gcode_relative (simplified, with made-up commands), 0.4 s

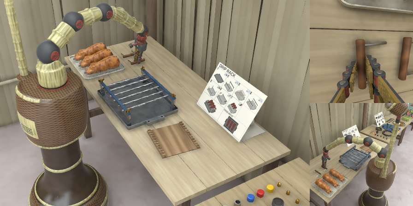R 817 64 24, 8 26 -96, 28 92 27, 19. Base. Camera -1039 -1673 1462, 62 53 -58, 65 -76 0

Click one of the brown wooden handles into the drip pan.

G91 G1 X0.1 Y-0.2 Z4.3 A0.0 B0.0 C0.0 S9.9
